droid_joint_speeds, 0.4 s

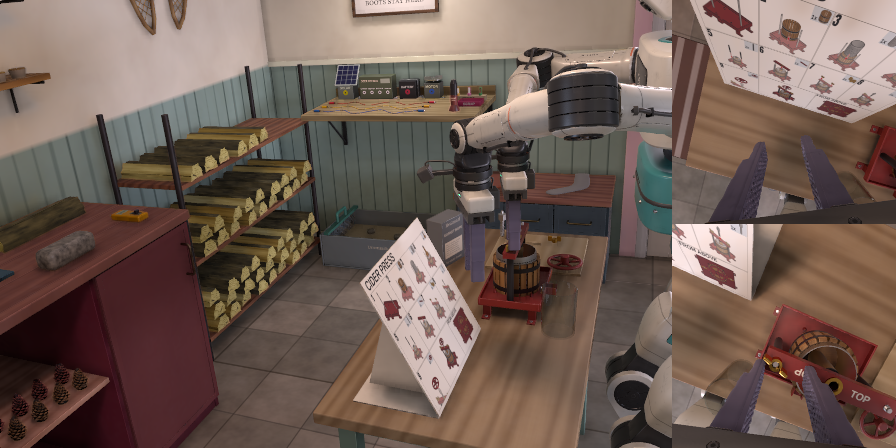R joints 89 16 -103 104 -93 78 -102, 381 -19 838, -1 0 -100, 17 -99 0, 46. L joints 113 49 -124 110 -81 70 -104, 430 240 886, 0 0 -100, 34 -94 0, 41. Torso joints 347. Base. Camera 266 1380 1445, 33 -87 -36, -94 -32 -9

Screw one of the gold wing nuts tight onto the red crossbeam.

[-0.01, -0.08, 0.01, -0.07, 0.01, 0.01, 0.01, 0.64, 0.00, 0.00, 0.00, 0.00, 0.00, 0.00, 0.00, 0.68, 0.000, 0.000, 0.000, 0.000]
